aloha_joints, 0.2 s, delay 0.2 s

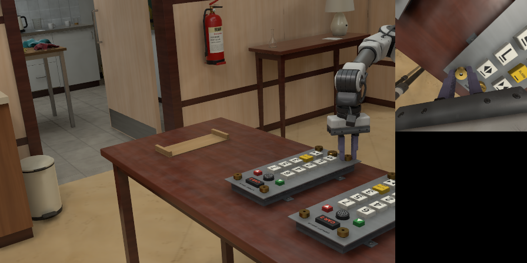R joints 97 110 -84 137 -72 79 146, 531 -140 50, 0 0 -100, 96 -29 0, 24. Torso joints 572. Base. Camera 1336 1007 585, -28 -91 -30, -95 32 -8
[1.690, 1.926, -1.473, 2.387, -1.253, 1.383, 2.550, 0.21, 0.572, 0.000, 0.000, 0.000]

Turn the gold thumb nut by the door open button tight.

[1.689, 1.927, -1.473, 2.387, -1.253, 1.383, 2.549, 0.35, 0.572, 0.000, 0.000, 0.000]
